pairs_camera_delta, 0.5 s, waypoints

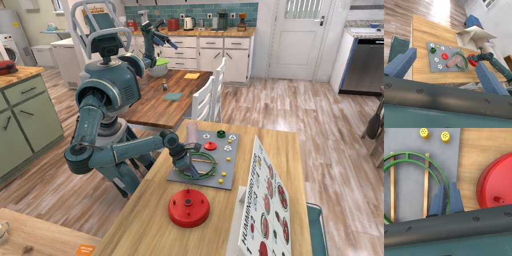R 15 192 953, 49 73 47, 2 53 -85, 8. L -129 -463 1285, 67 64 -36, -57 13 -81, 110. Base. Camera 718, -4 -85 -53

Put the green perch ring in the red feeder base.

R: position x=+2 y=+17 z=+12 rotation rx=-0.4 ry=+0.3 rz=-0.3 grip=+1 | L: position x=+0 y=+0 z=+0 | base forward=+0 left=+0 turn_left=+0.0
